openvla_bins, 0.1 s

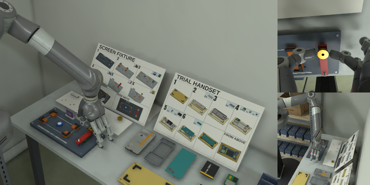R -215 172 1315, -7 81 58, 75 43 -50, 28, tips 0 -29 158, 30 95 176, 0 23 160, -30 95 176. Base. Camera 964, 8 -81 -58

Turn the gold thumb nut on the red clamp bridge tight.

128 128 128 131 95 104 48 128 128 128 128 134 125 128 128 128 128 134 124 128 128 128
